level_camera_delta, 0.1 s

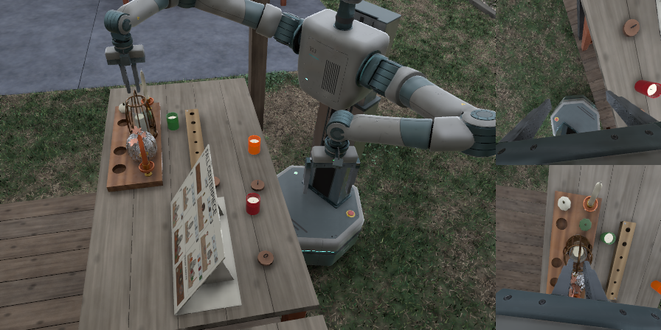R -424 812 1248, 0 100 0, 98 0 18, 23. L 269 916 836, 1 100 0, -100 1 -1, 128. Base. Camera 1065, 1 70 72, 100 -2 0

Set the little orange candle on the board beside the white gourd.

R529454496500491500500 L501500500500500500500 B500500500
